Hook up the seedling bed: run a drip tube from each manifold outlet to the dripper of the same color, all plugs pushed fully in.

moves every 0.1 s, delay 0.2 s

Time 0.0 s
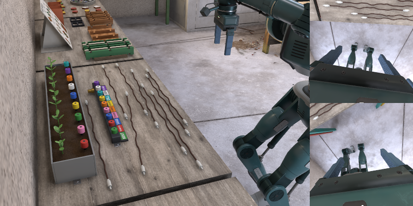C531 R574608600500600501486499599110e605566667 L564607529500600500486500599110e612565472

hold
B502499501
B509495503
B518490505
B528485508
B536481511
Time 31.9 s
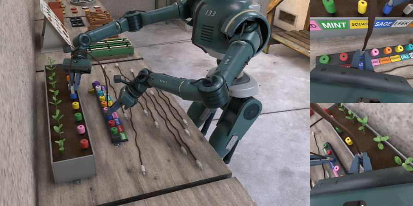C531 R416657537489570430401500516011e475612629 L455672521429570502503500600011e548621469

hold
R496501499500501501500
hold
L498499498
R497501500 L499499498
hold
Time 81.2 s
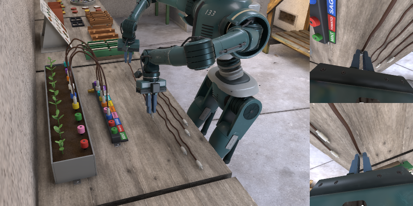C531 R464671645490597521401492493011e498593698 L498670518499597474588514545011e537591473

R486494489483504502500 L483499511513494512500
R484491487483504502500 L481499515513493512500
R483487485483504502500 L479499518512493512500
R481484486483504502500 L477498521512493513500
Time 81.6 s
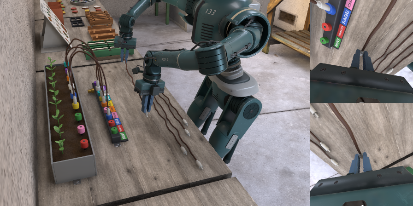C531 R459669641488599496401488502011e504593703 L491670520482598492580519557011e544593467

R480481486483504502500 L477497524513493512500
R479477486484504501500 L476496528513492511500
R478474484484504501500 L475495533513491511500
R477472482484504501500 L474494538513491511500e483512513
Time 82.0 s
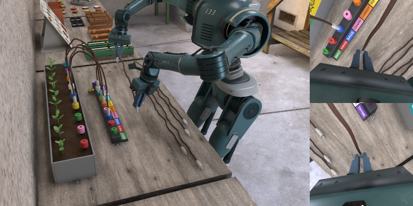C531 R452663636485596475401487510011e507594705 L483669528466594505571522567011e544597467

R476471481484504500500e493496494 L474493542513490510500
R471472478486505500500 L473492545512489509500
R467476475487505500500 L472492547511489508500
R465484474489505499500 L472493548510490506500
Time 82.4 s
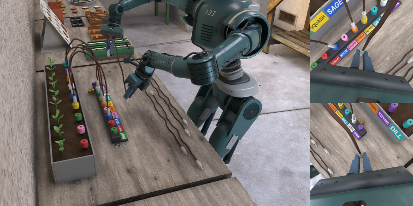C531 R441650628482586452402490520011e505593704 L470666545449584518556517581011e537603473

R462489474490505499500 L473493548509490505500e472513539
R461495473491506499500 L473492547508489504500
R461499473493506500500 L473492547507489503500
R461501474495506500500 L472493547505489503500
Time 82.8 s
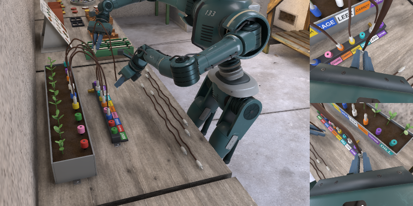C531 R426642617479577439404496528011e496591696 L458663566438576521541508591011e525611487

R460501475496506500500e475503466 L470494544504490502500e480504553
R462504475497505500500e476504462 L466497538503492501500e484500552
R465509477499503500500e478508461 L463501531502494501500e489500549
R474515483e483511467 L467508519
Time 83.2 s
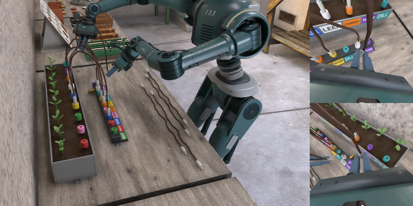C531 R408642605474571435407499537011e484593682 L446660586432572517525501597011e515615509

R484519490 L474513509
R493517495 L485514502499500500500
R498511499 L494511500
R500506501500500500500 L499507499
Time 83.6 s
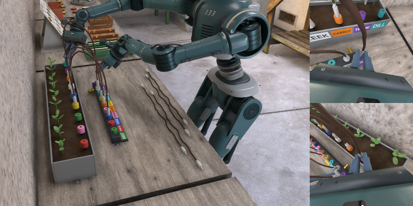C531 R397648598472571435408500539011e477597668 L432663595431571514520499598011e512616526

hold
hold
hold
hold
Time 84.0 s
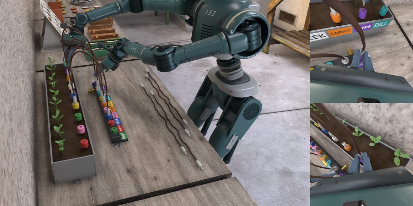C531 R396651598472571435408500539011e477599667 L430666595431571514519500598011e512617527

hold
hold
R501501500 L500501499
R502502501 L500502499
R502505501 L501505500
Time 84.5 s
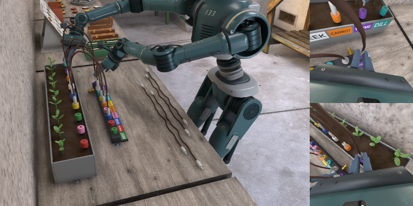C531 R396651598472571435408500539011e477599667 L430666595431571513519500598011e512617527

R501508500 L501508500
R500511499 L500511500
R499511500 L500512500
R500508500 L500508500
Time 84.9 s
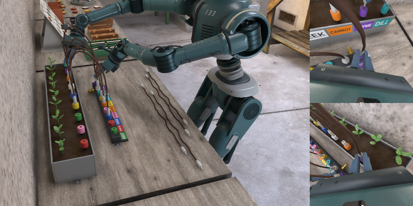C531 R397653598472571435408500539011e477600667 L430668595431571513519500598011e512618527

hold
L500506499
hold
hold
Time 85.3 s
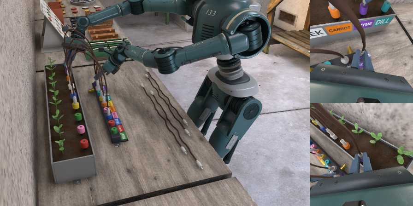C531 R397654598472570434408500539011e477601667 L430670595430570514520500598010e513620528

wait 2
R500510500502500499500 L500511499500500497500
R500515500 L500516499
R500520500503500498500 L500519499499500496500
R500524500 L500524499
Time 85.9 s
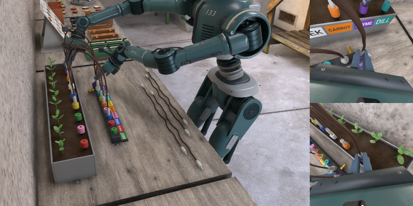C531 R397655598471570435408499540011e477601667 L430670595430570514520500598010e513620528

R500527500503499497500 L500527499
R500528500 L500529499499500494500
R500525500504499496500
R500524500 L501523499
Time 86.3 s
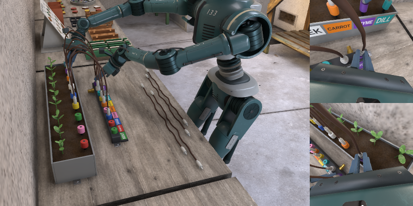C531 R397656598471570435408499540011e477603666 L430672595429569514520500598011e513621529

R500516500503499497500e499498497 L501516499499500495500e500500501
R500509500502499498500 L500508499500500496500e498497500
R500504500501499499500 L500504499
R500501500 L500500499500499498500
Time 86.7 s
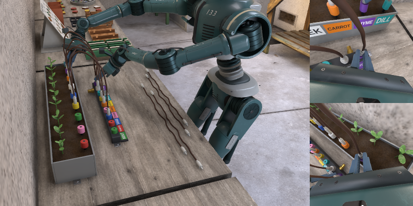C531 R397656598471570435408499540011e477603666 L430672595429569514520500598011e513621529

R500500500500500499500
hold
hold
hold
R500500500500500500510 L500500499499500499510
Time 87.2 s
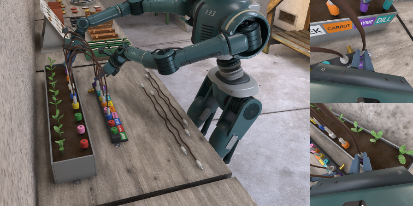C531 R397656598472570435408500539011e477602667 L430672595430570514520500598011e513620528

R500500500500500500509 L500500499499500499508
hold
L500500501500500500500
hold
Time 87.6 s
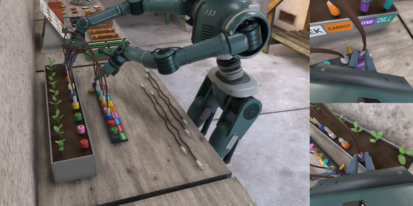C531 R397656598472570435408500539020e477602667 L430672595431571514519500598019e513620528

hold
hold
R504492509 L511493496
R507482519 L523486490
R509471526 L531486479499501498500
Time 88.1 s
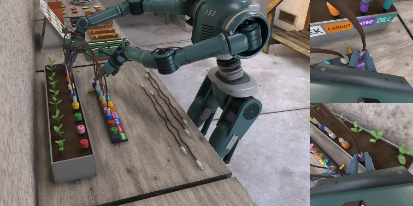C531 R397656598472570435408500539020e477602667 L430672595431571514519500598019e513620528

R509464528501500500500 L536492469496503495500e505490457
R509461528506498499500e510475518 L536497461493505492500e507485456
R511461528512496499500e508470511 L535500458490507489500
R521466527515495499500 L534502457489508487500
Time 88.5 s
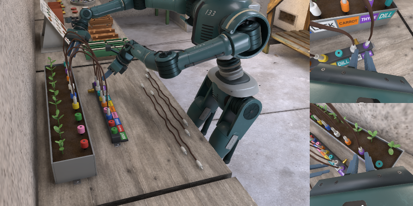C531 R400645608472570435408499540020e481596677 L443667587433573513522502598019e514618513

R532475526517494499500 L534503456489508486500
R540486524518494499500 L534503456489508486500
R545494520518494498500 L534503456489509487500e513483472
R548500514517494498500 L534504456488509487500
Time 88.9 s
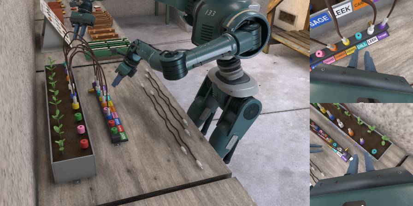C531 R409630619476583449406493532020e487585684 L458667569448585508533512594019e519611497

R549504509517494499500 L534503456488508486500
R549509500518494499500e509492507 L534503456489508486500
R547513492518494498500e501490498 L533502456489508487500
R544516484518494498500e493487488 L533502456489508487500
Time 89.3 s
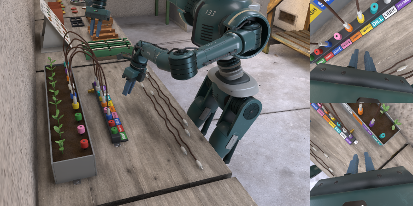C531 R429629626481593470403487522020e495581693 L472668550466594498548519586019e525605485

R541518478517494498500 L533502456488508486500
R538518474517494498500 L534503456488508486500
R537519473517494499500 L533502456489508487500
R537519473517494499500 L533502457489508487500e519489483
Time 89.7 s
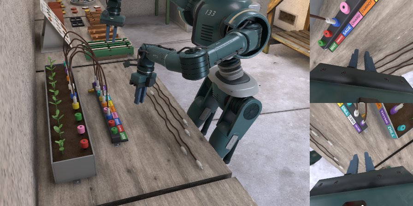C531 R449635620484599493402485509020e492576689 L487669531483598486561522576019e533600475

R537520472517494498500 L533502457489508487500
R537520472517494498500e478490440 L532502457489508487500
R537519472517494499500e482493435 L533502457489508487500
R537518472517494499500e487498430 L532502457488508487500
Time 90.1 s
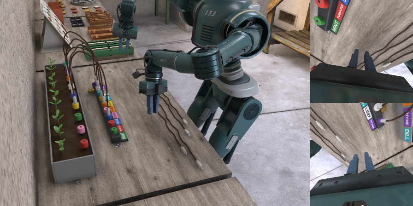C531 R465644608486597518401486497020e483571669 L501670513499596471574520564019e542597468

R537519472516494498500 L532501458488508487500
R537519471516494499500 L532501458489508487500
R537520472516494499500 L532502458489508487500
R535523474517494499500 L532502458489508488500
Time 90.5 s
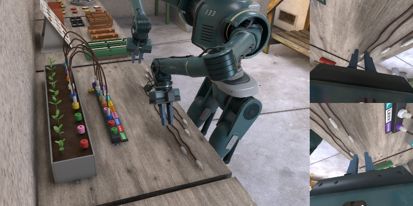C531 R481652596484590541402490485020e477570639 L515670494512588455585514551019e551595463

R531529476516494498500 L532502458489508488500
R524537481514495499500 L532505458491507489500e525499492
R516542487510496499500 L530508461493505492500
R508537494505497499500 L521514473496503496500
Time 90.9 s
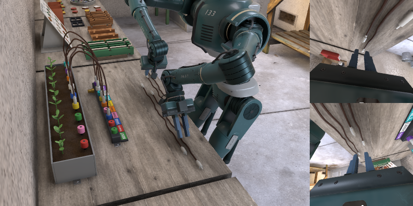C531 R496662585481577561403497474020e480581609 L530671476521577440592505539019e562595458

R503528499 L512518485
R499515500 L504512494e505507499
R499505500e502501498 L501504499e502506501
hold
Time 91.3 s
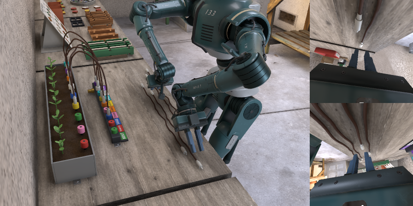C531 R500678582479571568405501470020e485594598 L539677463524571434594500533019e571596456

hold
R497504504 L500504496e504503499
R494508508500499500500 L501508491500501500500e509509499
R494510510 L502511489
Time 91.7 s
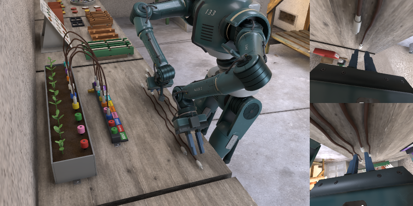C531 R500679582479571567405500470020e485595597 L539678463524571434594500534019e571598456

R495512509500499500500 L502512490500501500500
R496513506 L501512493
R498511503e498511503 L500511497e500508501
R499508501e498512504 L500508499e500508501
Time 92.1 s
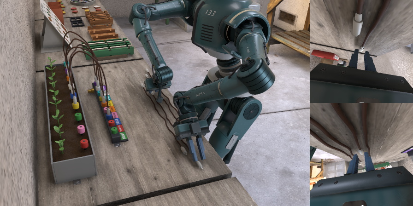C531 R498683585478571567405500469020e484597599 L540683459523571433595500533019e574601455

R499505500e498510504 L500505500e501507501
Re499506502
hold
hold
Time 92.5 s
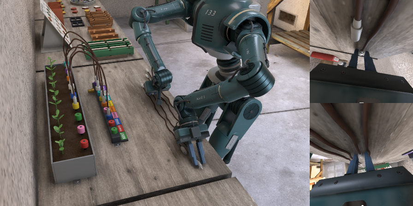C531 R497686586478570567405500469019e483601601 L540685458523571433595500532019e574603456

hold
R500505500499500500481 L500504500501500500481
hold
R499505500
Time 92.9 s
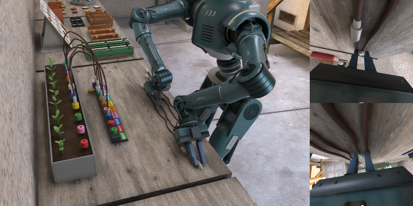C531 R497686586478570568405500469019e483601601 L540685458523570433595500532019e575604456

hold
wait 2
R497496500496501499500 L499495499504500501500
R496487499492502498500 L498487499507498503500
R495480499487503498500 L496479498511496505500
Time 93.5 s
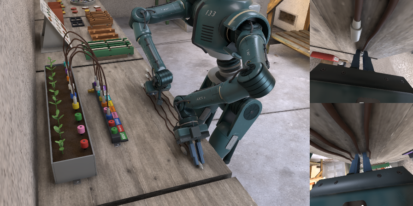C531 R498686586478570568405500469011e483601600 L540685458523570433595500532010e575604456

R495479499484504499500 L494478498514496507500
R492481497483505500500 L492481498516495508500
R489484495483506500500 L489484497516495508500
R487486494482506500500 L487487497515495509500
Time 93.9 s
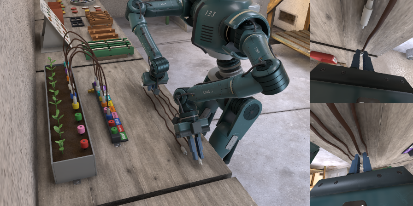C531 R496679586482582555404497473011e478593611 L538678457520582446593502536010e586600454

R486489494482506501500 L485489497514495509500
R484492493482505502500 L483492497514496509500
R483495491482505502500 L481495497514496510500
R482497489482506503500 L480497497514496510500
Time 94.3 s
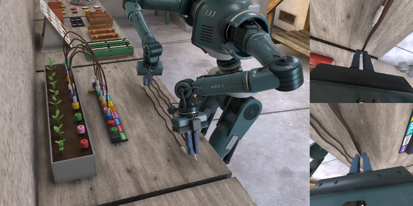C531 R491673583485592535402491482011e474586626 L534672457513593465590504543010e596598455

R482499488483506503500 L479497499514497510500
R481500484483506503500 L475496502514497510500e498496500
R480500480482506503500 L473493505514497510500e494496499
R480499476482506503500 L470489508514497510500e492497499
